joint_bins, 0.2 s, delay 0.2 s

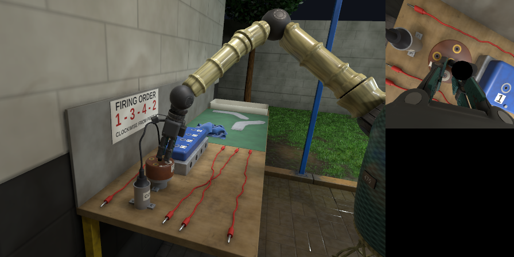R joints 133 23 30 101 -64 -42 51, 820 -173 143, 26 0 -97, 0 -100 1, 23. Torso joints 585. Camera 597 643 520, 14 -94 -31, -99 -16 5

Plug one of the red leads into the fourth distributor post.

135 131 129 135 128 124 130 51 129
